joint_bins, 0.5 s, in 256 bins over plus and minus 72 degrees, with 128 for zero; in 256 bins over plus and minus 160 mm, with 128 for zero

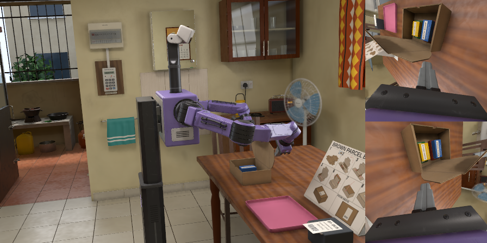R joints 71 58 97 92 -39 -69 40, 533 -164 941, 2 71 -71, 2 71 71, 0. L joints 69 62 101 82 -29 -84 31, 541 256 941, -2 -71 -70, 2 70 -71, 0. Torso joints 783. Base. Camera -240 -1903 1476, 16 97 -18, 98 -17 -6

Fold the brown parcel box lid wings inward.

128 128 128 127 128 128 128 1 128 128 128 128 128 128 128 0 128 128 128 128
